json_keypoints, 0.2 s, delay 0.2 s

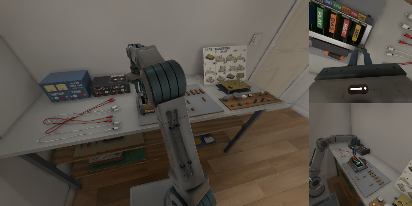R 587 117 121, 0 0 -100, -47 88 0, 17. Base. Camera 7 134 504, 75 -14 -65, -19 -98 0
{"arm": {"points": [586.6, 117.5, 241.4, 595.7, 100.8, 121.4, 578.3, 133.7, 121.3]}, "base": [0.0, 0.0, 0.000]}

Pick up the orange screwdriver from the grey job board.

{"arm": {"points": [593.8, 118.9, 261.9, 608.1, 98.8, 143.0, 580.2, 123.3, 141.3]}}
